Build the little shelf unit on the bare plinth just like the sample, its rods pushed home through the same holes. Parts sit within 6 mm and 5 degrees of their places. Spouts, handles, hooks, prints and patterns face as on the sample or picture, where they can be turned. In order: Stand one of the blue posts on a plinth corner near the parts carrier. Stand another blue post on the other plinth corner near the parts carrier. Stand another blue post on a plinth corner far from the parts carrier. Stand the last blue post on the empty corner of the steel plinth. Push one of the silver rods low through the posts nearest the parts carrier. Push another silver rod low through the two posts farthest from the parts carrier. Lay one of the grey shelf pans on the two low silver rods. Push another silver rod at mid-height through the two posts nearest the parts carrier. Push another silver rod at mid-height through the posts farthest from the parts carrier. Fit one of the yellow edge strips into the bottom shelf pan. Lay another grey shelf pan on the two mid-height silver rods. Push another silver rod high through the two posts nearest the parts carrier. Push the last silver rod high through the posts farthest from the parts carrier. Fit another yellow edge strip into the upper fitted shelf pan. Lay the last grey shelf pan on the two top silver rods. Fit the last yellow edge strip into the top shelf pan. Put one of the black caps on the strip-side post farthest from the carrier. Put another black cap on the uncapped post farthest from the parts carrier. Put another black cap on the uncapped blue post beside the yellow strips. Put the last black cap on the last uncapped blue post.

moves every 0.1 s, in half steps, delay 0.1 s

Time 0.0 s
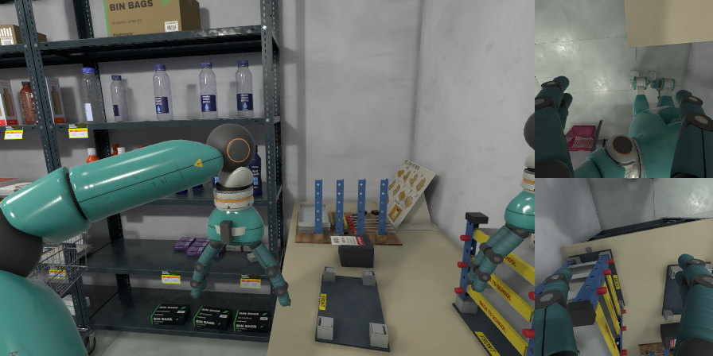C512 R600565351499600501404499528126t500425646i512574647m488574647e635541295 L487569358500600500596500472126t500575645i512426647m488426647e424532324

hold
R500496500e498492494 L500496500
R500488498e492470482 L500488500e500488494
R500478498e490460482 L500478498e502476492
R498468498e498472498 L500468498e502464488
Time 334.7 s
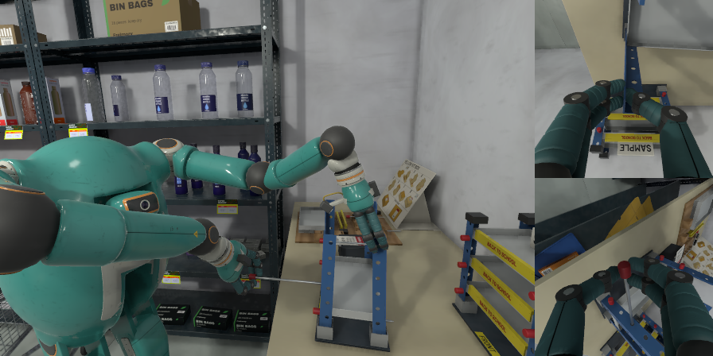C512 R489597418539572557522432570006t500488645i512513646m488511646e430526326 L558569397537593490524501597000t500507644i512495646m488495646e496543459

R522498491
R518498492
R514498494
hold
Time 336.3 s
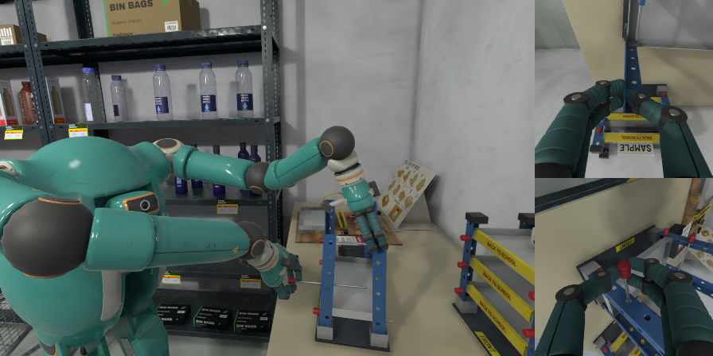C512 R515597413541571556520432571006t500488645i512512646m488510645e436532333 L558569397537593490524501597000t500507644i512495646m488495646e496543459

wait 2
Lt500476485i500521488m500518491
hold
R516496496500502500500
R520494495500504502500
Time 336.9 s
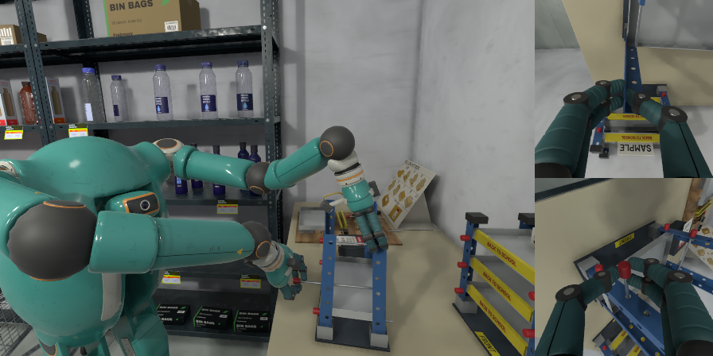C512 R516597412542571556521432571006t500488645i512512646m488510645e437533334 L558569397537593490524501597000t500507644i512495646m488495646e496543459

R522494493
R522496493
hold
Rm500491496
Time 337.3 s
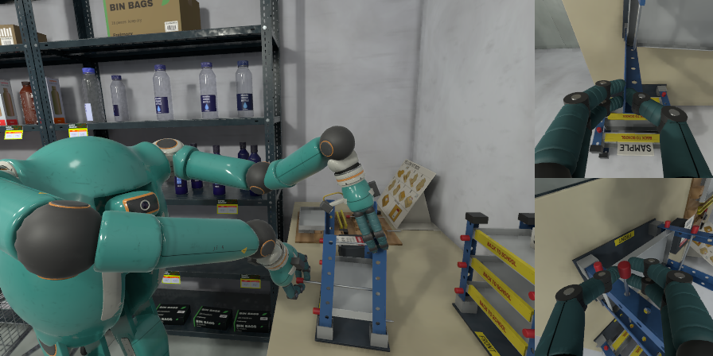C512 R518597412541572556523433570006t500488645i512512646m488510645e437534335 L558569397537593490524501597000t500507644i512495646m488495646e496543459

hold
hold
R518496492
R526496489
R530496489
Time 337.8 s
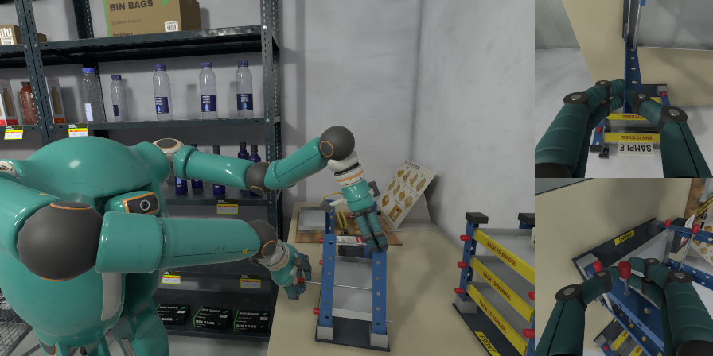C512 R519597412541572556523433570006t500488645i512512646m488510645e438535336 L558569397537593490524501597000t500507644i512495646m488495646e496543459

R530496491
R528496491
R526496491e506504512
Re506500510
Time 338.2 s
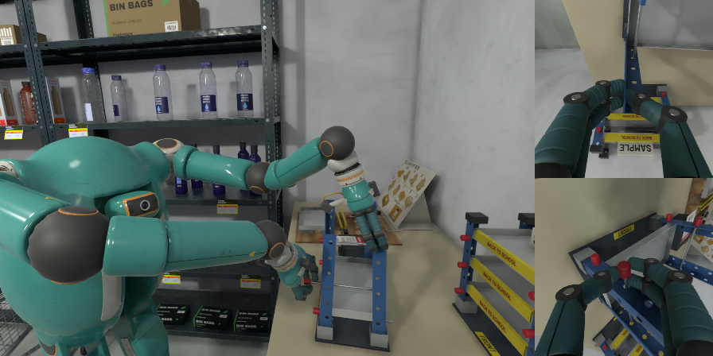C512 R523597411541572556523433571006t500488645i512512646m488510645e438537338 L558569397537593490524501597000t500507644i512495646m488495646e496543459

R514494494
hold
hold
R508496496t500516493i500485494m500493498
R506496498t500506498i500495498m500498499
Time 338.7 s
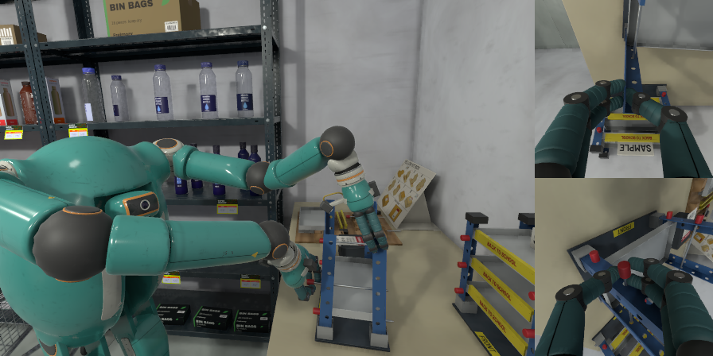C512 R524597411541572556523433570006t500488645i512512646m488510645e439536338 L558569397537593490524501597000t500507644i512495646m488495646e496543459

R504496498t500499500i500501500m500501500
R502498500500500500500t500498500i500502500m500502500
R500498500t500497500i500503500m500503500
R496500500t500497499i500504500m500505500
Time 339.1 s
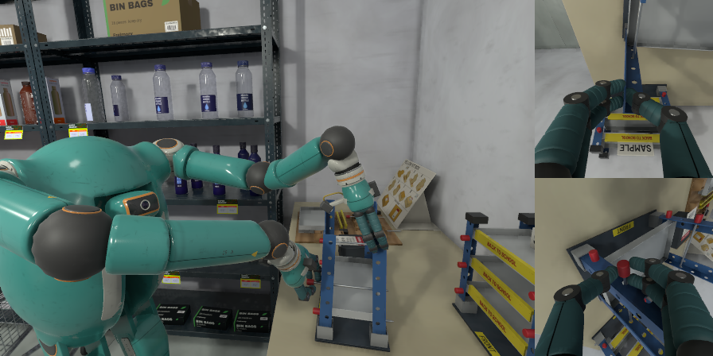C512 R524597411541572556522433570011t500485646i512515646m488512645e439536338 L558569397536593490524501597000t500507644i512495646m488495646e496543459

R486500502t500495499i500504500m500505500
R476500507t500496500m500505501
R474494513
R478488517
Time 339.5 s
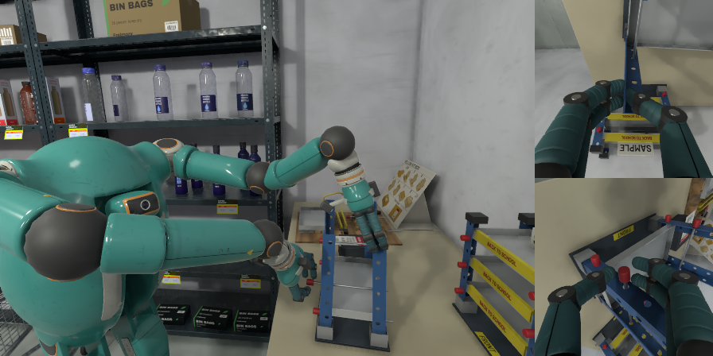C512 R521597412541572556522433570020t500481645i512518646m488517646e438535337 L558569397536593490524501597000t500507644i512495646m488495646e496543459

R492482518e504476504
R506480518m500501500e510482512
R518486510e510496514
R526492499
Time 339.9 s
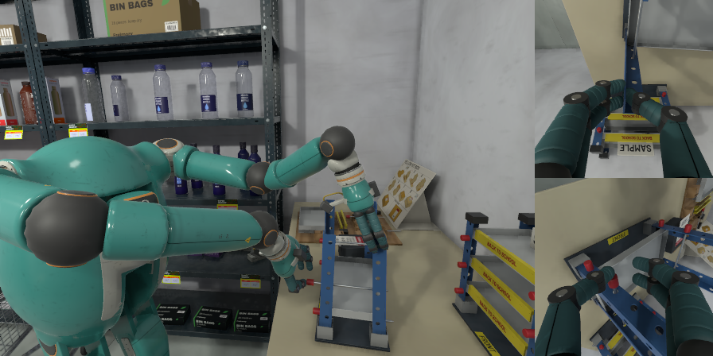C512 R520593415541572556523433571022t500479645i512518646m488518646e439531338 L558569397537593490524501597000t500507644i512495646m488495645e496543459

R530496491
R536496487
R538496487
R534496489t500502500
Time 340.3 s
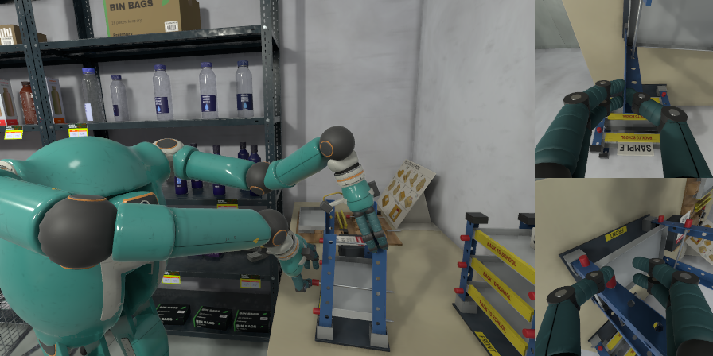C512 R524593415540573556523433570023t500478646i512518646m488519646e440533340 L558569397537593490524501597000t500507644i512495646m488495646e496543459

R526496491
L496514500502500504500
Rt500503500
hold
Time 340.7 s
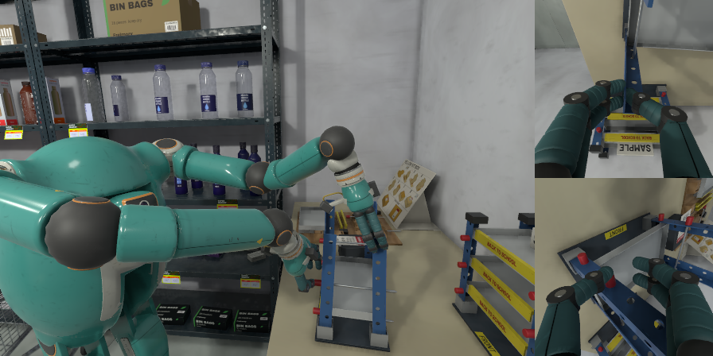C512 R525593415539573556524433570023t500478646i512518646m488519646e441534342 L558569397537593490524501597000t500507644i512495646m488495646e496543459

R522496491t500504499
R512498494
R500498496
R488506494t500505499
R480514491
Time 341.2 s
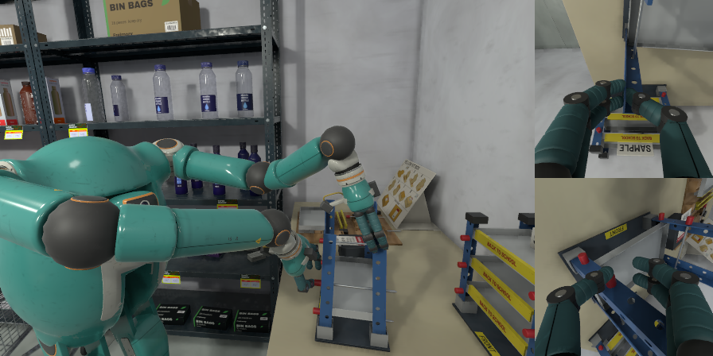C512 R524593414541573555524433570022t500479645i512518646m488519646e440533339 L558569397536593490524501597000t500507644i512495646m488495646e496543459

R480520485t500503500
R486518484t500499500
R492510492t500497500
R498504498t500497500
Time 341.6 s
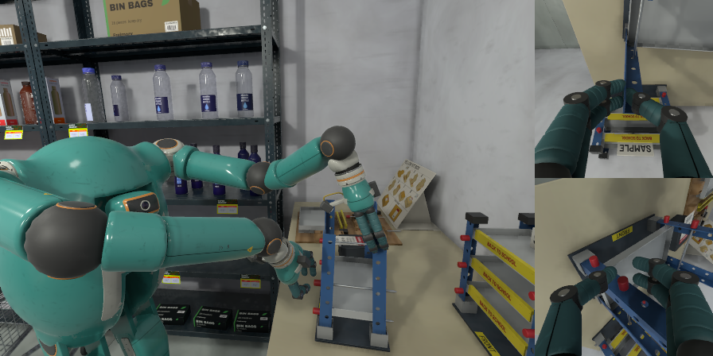C512 R521597411541572556523433570019t500482645i512518646m488519646e438535336 L558569397536593490524501597000t500507644i512495646m488495645e496543459

hold
R500500500
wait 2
R502498500
Re502492502
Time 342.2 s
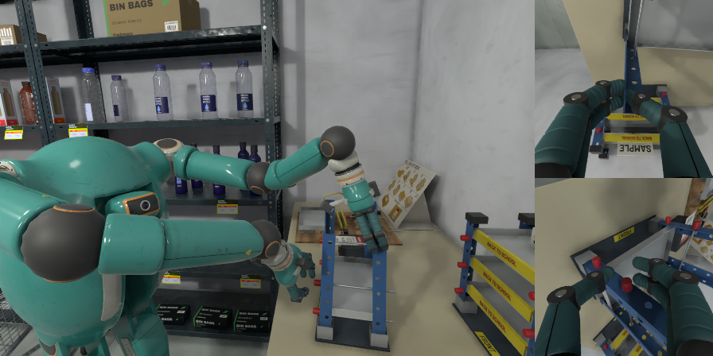C512 R520597411541572556522433570021t500480645i512518646m488519646e438535336 L558569397536593490524501597000t500507644i512495646m488495645e496543459

hold
hold
hold
L498508502t500481489i500515492m500513494
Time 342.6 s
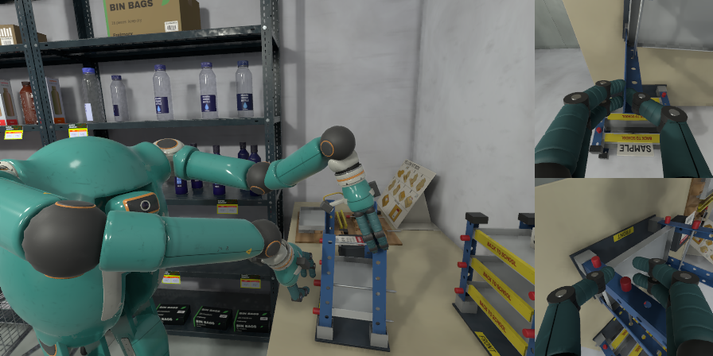C512 R521597411541572556522433570021t500480645i512518646m488519646e438534336 L558569397536593490524501597000t500507644i512495646m488495645e496543459

L500502500t500493497i500505498m500505498
L502496500t500501500i500499500m500499500
L502492498t500502500i500498500m500498500
Lt500503500i500497500m500497500
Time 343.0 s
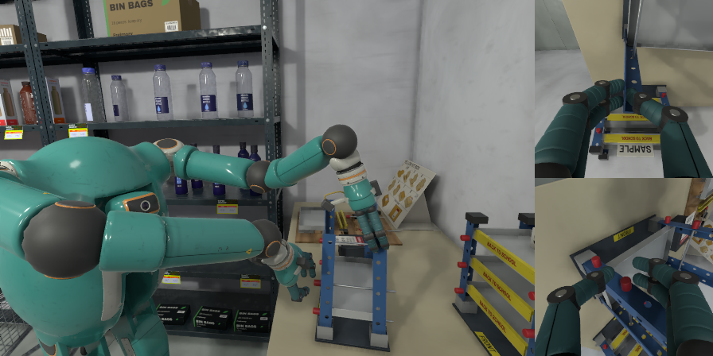C512 R521597411541572556522433570021t500480645i512518646m488519646e438534336 L558568397535593491524500597000t500510645i512493647m488493646e496542458

L500496500t500503499i500497499m500496499
Lt500505500i500494500m500495500
Lm500495500
Lm500496501
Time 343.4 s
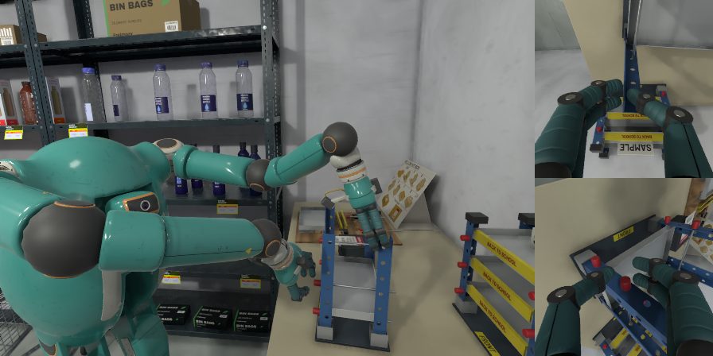C512 R521597411541572556522433571021t500480645i512518646m488519646e438534336 L558567397535593491524500597009t500514645i512488646m488488646e496541458

hold
L502504500i500499500
L502506500
hold
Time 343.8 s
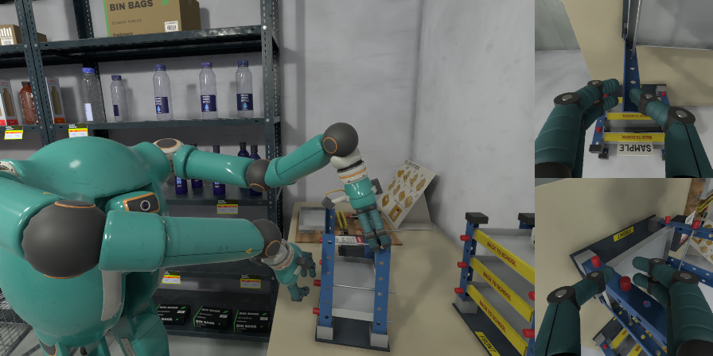C512 R521597411541572556522433570021t500480645i512518646m488519646e438534336 L558568397535593491524500597012t500515645i512486647m488486646e496541457

hold
hold
R482496504 L482502504500500502500
R466490509 L460502509502500508500
R460488511 L442500515504500518500
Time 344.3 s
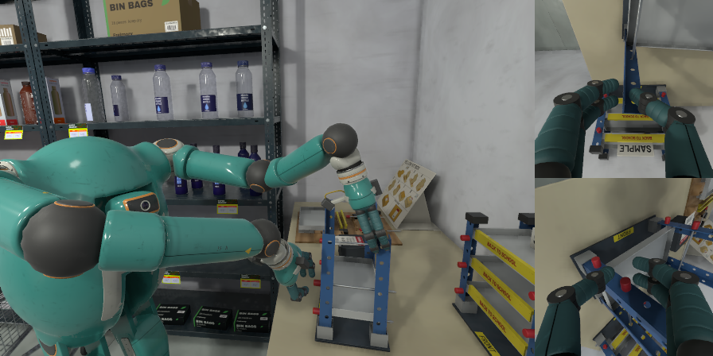C512 R518596412541572556522433571021t500480645i512518646m488519646e437531334 L556568398534594491524500597012t500515645i512486647m488486646e496543459

R464490509 L430498520507498526500
R478496505 L427500524509498532500e504496512
L429500522509498532500e513478526
L442500519507498522500e513478534
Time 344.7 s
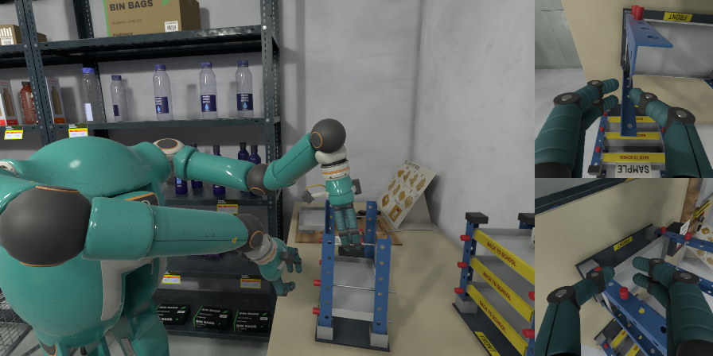C512 R512594413541572556522433571021t500480645i512518646m488519646e436528332 L540568402516599496523500597012t500515645i512486647m488486646e497543462

R500500500 L456502513e509488530
L470502503e504496516
L482500494500500502500e502498504
L490498492e502494498
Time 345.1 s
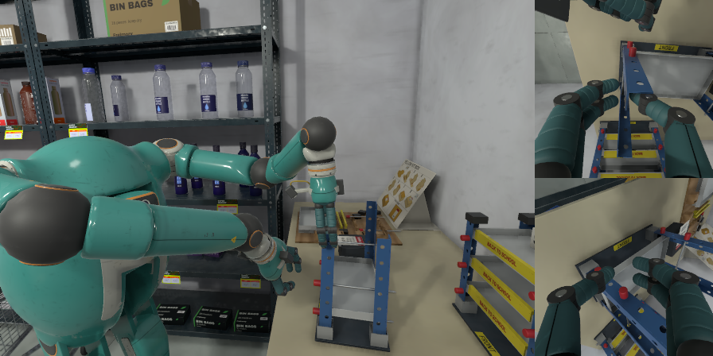C512 R512594413541572556522433571021t500480645i512518646m488519646e435528332 L531568404509600498523500597012t500515645i512486647m488486646e499541467

L496492494e502486500
L500482500e504474506
L506470504498498500500e506464510
L518458496488490492500e509460520
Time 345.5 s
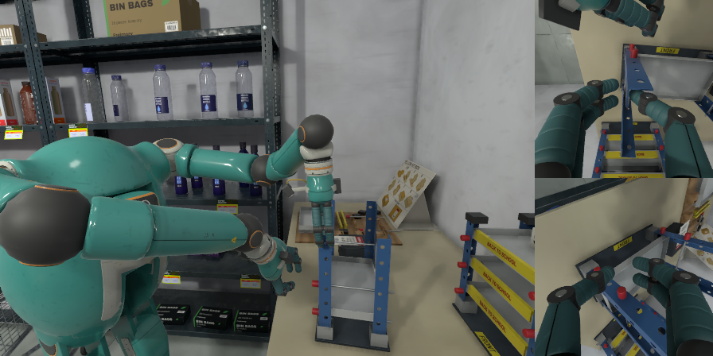C512 R512594413541572556522433571021t500480645i512518646m488519646e435528332 L531565403509600498522500597012t500515645i512486647m488486646e500536468

L528456485476478485500e509462536
L537470477457466479500e511482558
L543486471443456473500e510516570
L541492475435454474500e504550572
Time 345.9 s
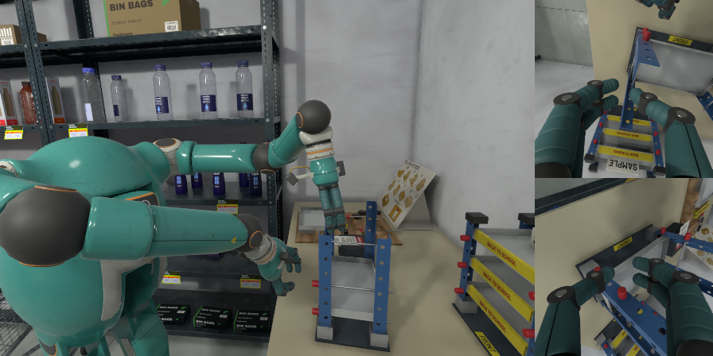C512 R512594413541572556522433570021t500480645i512518646m488519646e435528332 L538558399524595478504521598012t500515645i512486647m488486646e502533478

L533484479431458478500
L524478487426460482500
L512478496424464488500
L500472506422470492500
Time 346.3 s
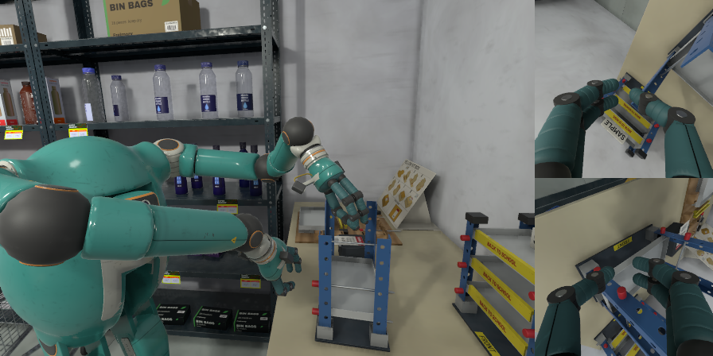C512 R512594413541572556522433570021t500480645i512518646m488519646e435528332 L545554394550568447483568571012t500515645i512486647m488486646e500548493

L488470516420474494500
L475472529416480496500
L461474539416488498500
L447478553416494500500
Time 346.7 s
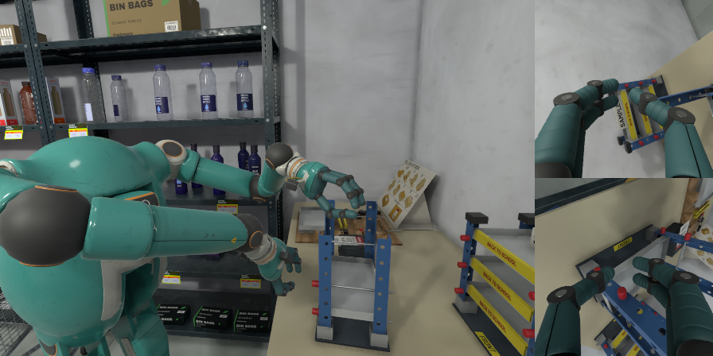C512 R512594413541572556522433570021t500480645i512518646m488519646e435528332 L542547398562532429478595524012t500515645i512486647m488486646e493565502

L436484568416500500500
L424492580418506500500
L414498590420510500500
L408508596424516500500
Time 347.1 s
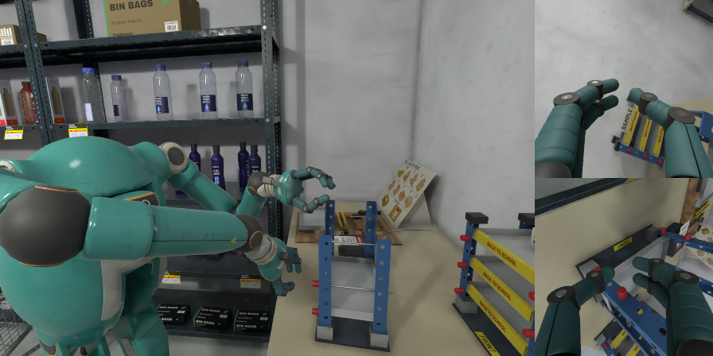C512 R512594413541572556522433570021t500480645i512518646m488519646e435528332 L526541414562480424478588458012t500515645i512486647m488486646e458600512

L408514598430518500500
L408522598436522498500
L408530596444522495500
L408538596450524495500
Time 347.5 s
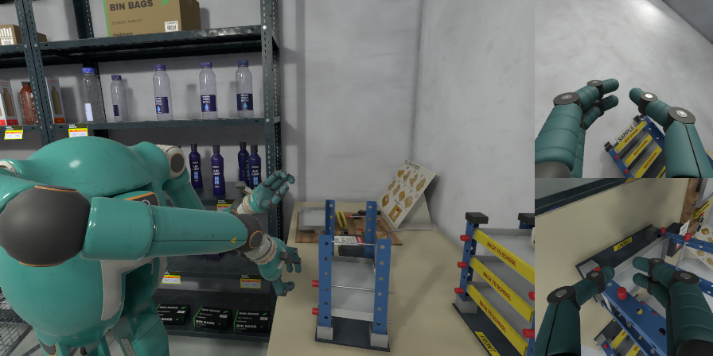C512 R512594413541572556522433570021t500480645i512518646m488519646e435528332 L505543435551443435471559425012t500515645i512486647m488486646e426605526

L412538592454524495500
L420540586460524495500
L434538572466520495500
L451530553476514497500
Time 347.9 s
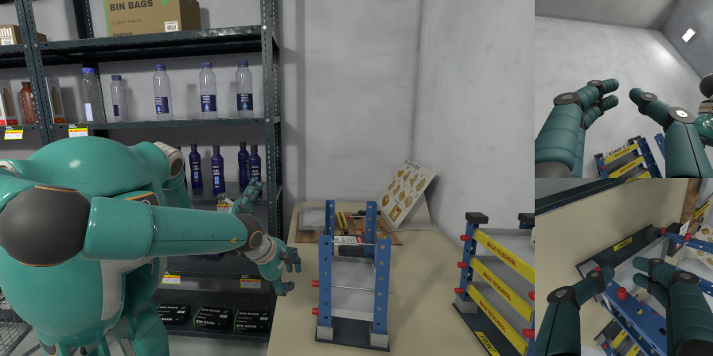C512 R512594413541572556522433570021t500480645i512518646m488519646e435528332 L486549454538423449458535416012t500515645i512486647m488486646e411597539

L469520533484510498500e476492509
L486512516
hold
hold
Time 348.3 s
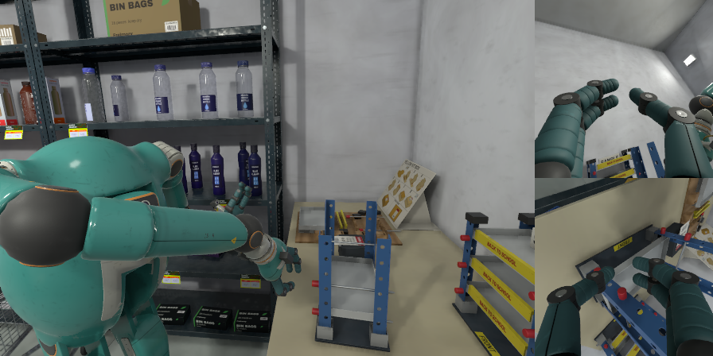C512 R512595413541572556522433570021t500480645i512518646m488519646e436528332 L479552461534418454454528416012t500515645i512486647m488486646e408596540

hold
L502502500498500500500
hold
R496500492t500504500i500496500m500496500 L500500498500500500500
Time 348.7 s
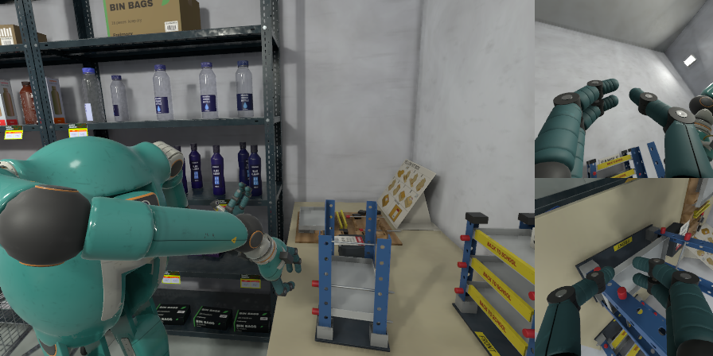C512 R512594413541572556522433571021t500480645i512518646m488519646e436528332 L480553461534417455454527416012t500515645i512486647m488486646e408596540

R487496476 L500500498
R475492453498502502500e471484465
R462490429496502502500e455478449
R454486413496500502500t500507497i500494498m500494498e441482441 L500500500
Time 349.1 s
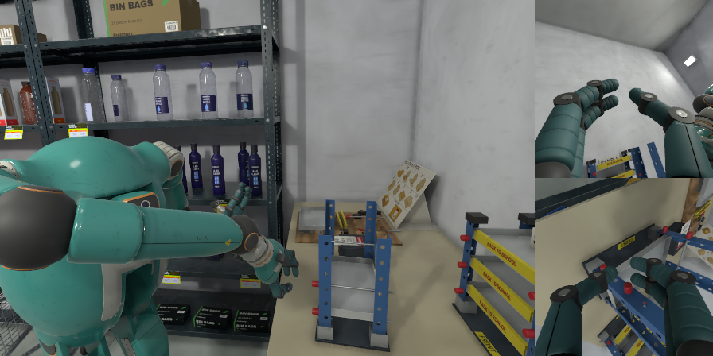C512 R508593406541573554524434571014t500484645i512515646m488515646e430525325 L480553461533417455454527416012t500515645i512486647m488486646e408596540

R452488407496500504500t500501500i500499500m500499500e432488440
R452486405496502504500t500505499i500495499m500496499e429488442
R450490405496502504500t500498501i500501500m500501500e427492446
R450484403496500502500t500498501i500502501m500502501e423490452
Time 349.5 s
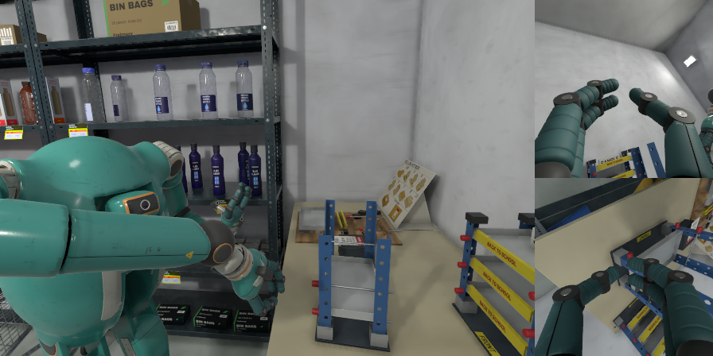C512 R498591385540575552526436573007t500487644i512512646m488512645e414522312 L480553461534417455454527416012t500515645i512486647m488486646e408596540

R450484403496500504500
R450488405496500504500t500498501
R450488405494502504500
R450486405e427486476
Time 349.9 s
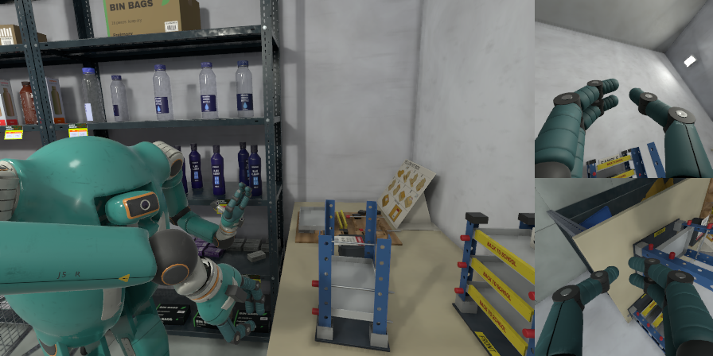C512 R488588364539578549527439575012t500485645i512514647m488514646e397521304 L480553461534417455454527416012t500515645i512486647m488486646e408596540

R452486405496500504500
R452486405494500504500
R452486403494502504500
R452486405496502504500
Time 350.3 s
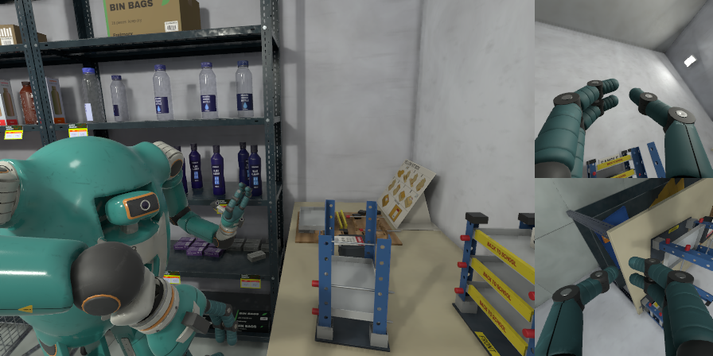C512 R477584343538581546529443577012t500485645i512514647m488514646e382519300 L480553461534417455454527416012t500515645i512486647m488486646e408596540

R452486405496502502500e448484497
R452486405496502502500
R452486403494502504500
R450490405
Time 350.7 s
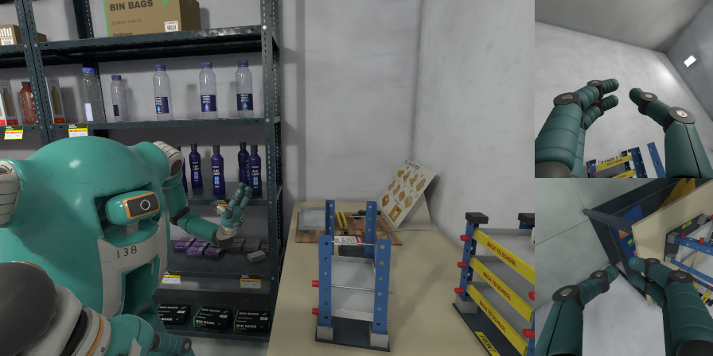C512 R467581322537583543532446578012t500485645i512514647m488514646e371516299 L480553461533417455454527416012t500515645i512486647m488486646e408596540

R450486405496500502500
R450486405494502504500
R452484405494502504500
R452486405496502504500e488492502
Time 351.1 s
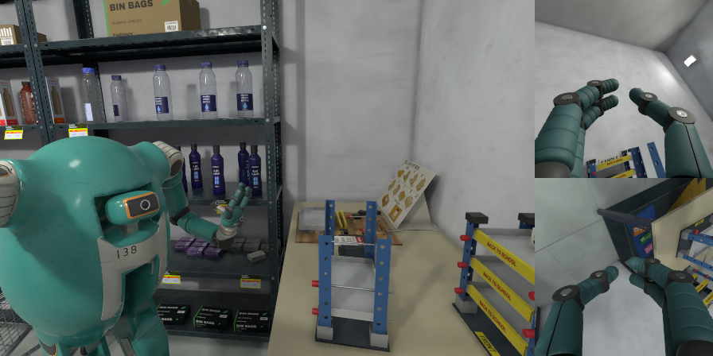C512 R456578301535585539534449579012t500485645i512514647m488514646e364515300 L480553461534417455454527416012t500515645i512486647m488486646e408596540

R452488403496500502500
R452486403494500502500
R450486403494502504500
R452486407494502504500
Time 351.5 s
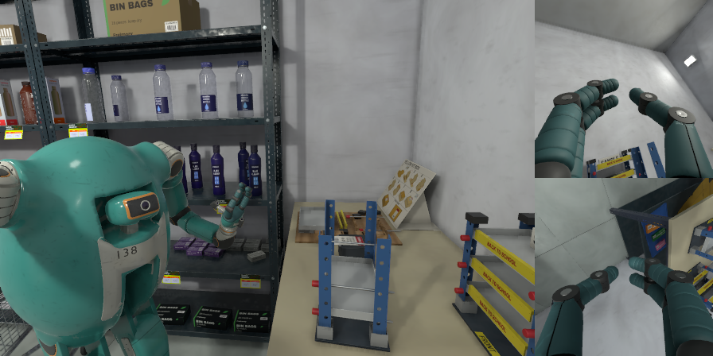C512 R446575279534587536535453581012t500485645i512514647m488514646e364516300 L480553461534417455454527416012t500515645i512486647m488486646e408596540

R454486411
R462490427496502502500
R473494445496502502500
R485496468
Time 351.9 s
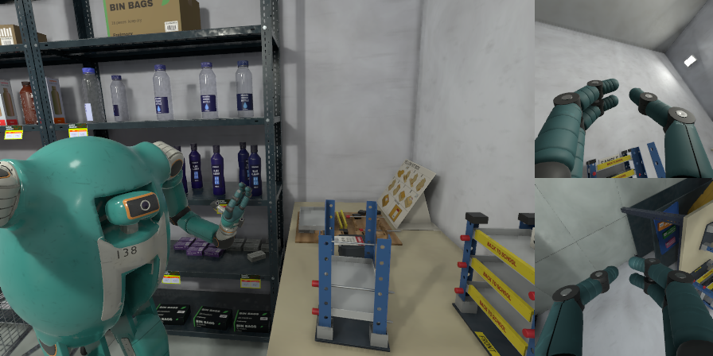C512 R437573262533588534537455581012t500485645i512514647m488514646e370518299 L480553461534417455454527416012t500515645i512486647m488486646e408596540

R494498486498500502500
hold
R500500500
hold
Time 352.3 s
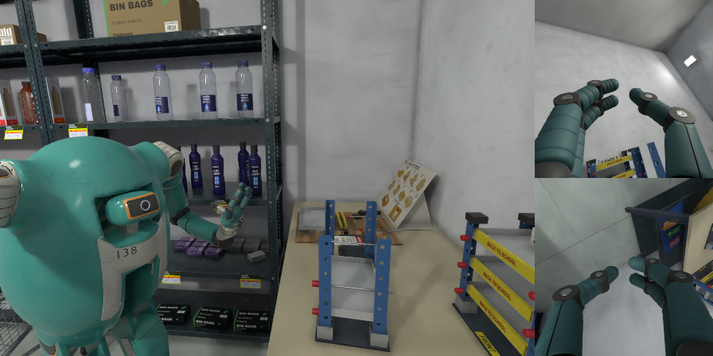C512 R436573259532589533537456582012t500485645i512514647m488514646e371519299 L480553461534417455454527416012t500515645i512486647m488486646e408596540

B501501502
B502502509
B504504520
B506507531
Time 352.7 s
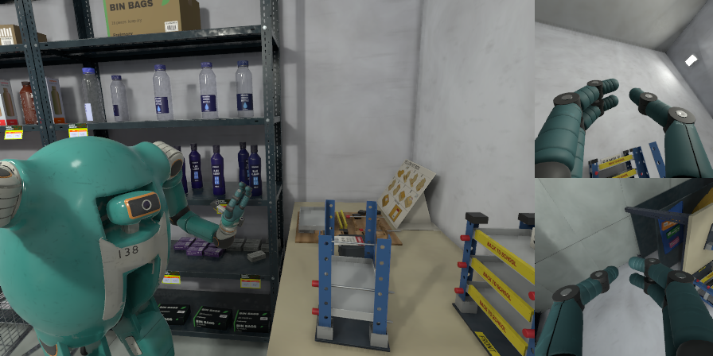C512 R441573260531589534535456583012t500485645i512514647m488514646e376519299 L480553464535417456456527414012t500515645i512486647m488486646e406596541

B508510541
B509512549
B511514557
B512515564
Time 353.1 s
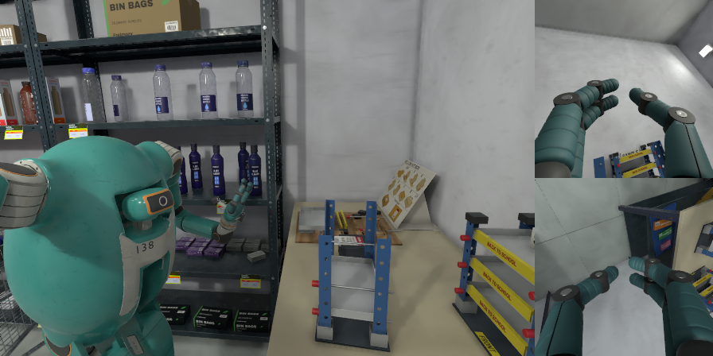C512 R472573273526589538523456587012t500485645i512514647m488514646e402519302 L481553480541417461469527409012t500515645i512486647m488486646e397596546

B513516569
B514518574
B515519577
B515520580
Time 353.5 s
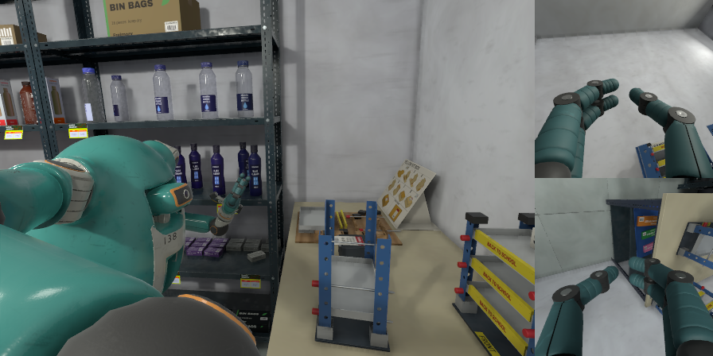C512 R515573300517589543503456590012t500485645i512514647m488514646e439519312 L477553504548417471490528404012t500515645i512486647m488486646e381596549

B515520580
B515519579
B514518576
B513518574
